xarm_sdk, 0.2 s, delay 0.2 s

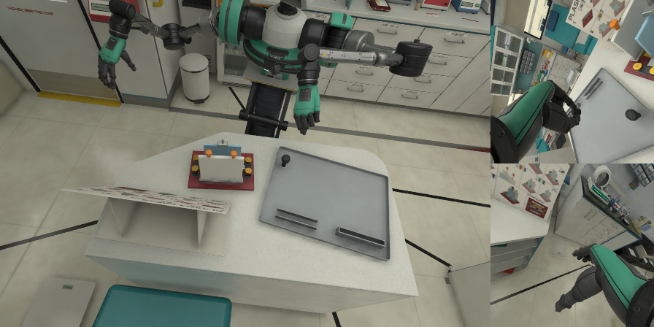R 399 -521 221, -1 0 -100, 98 -20 -1, 96, tips 15 -12 123, 21 106 124, 4 106 125, -13 107 122, -28 104 102. L 459 168 257, 8 39 -92, -100 6 -6, 4, tips 15 -32 124, 16 -58 125, 7 -45 62, -10 -43 56, -22 -42 51. Base. Camera 1055 84 868, -55 -9 -83, -27 96 8
right.set_servo_cartesian([399.1, -520.9, 221.5, -179.4, 0.4, 78.6])
right.set_gripper_position(850)
right.move_thumb(15.0, -12.1, 123.1)
right.move_index(21.1, 105.7, 124.2)
right.move_middle(4.0, 106.3, 125.3)
right.move_ring(-12.5, 106.7, 121.6)
right.move_little(-28.1, 104.4, 102.2)
left.set_servo_cartesian([459.4, 168.0, 257.3, -176.4, 23.3, -92.0])
left.set_gripper_position(38)
left.move_thumb(15.1, -32.2, 123.7)
left.move_index(15.9, -58.0, 125.2)
left.move_middle(6.8, -45.1, 62.3)
left.move_ring(-10.1, -43.3, 55.6)
left.move_little(-21.9, -41.8, 50.8)
base.move(0.0, 0.0, 0.0)

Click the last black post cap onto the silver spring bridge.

right.set_servo_cartesian([399.0, -521.0, 221.6, -179.4, 0.3, 78.6])
right.move_thumb(14.9, -12.0, 123.1)
left.set_servo_cartesian([440.3, 59.1, 269.8, -177.1, 22.6, -98.3])
left.set_gripper_position(0)
left.move_thumb(15.8, -39.9, 121.6)
left.move_index(17.0, -51.1, 123.4)
left.move_middle(6.7, -45.1, 62.1)
left.move_ring(-10.3, -43.6, 55.3)
left.move_little(-21.5, -41.7, 50.8)
base.move(-0.1, 0.1, 0.0)
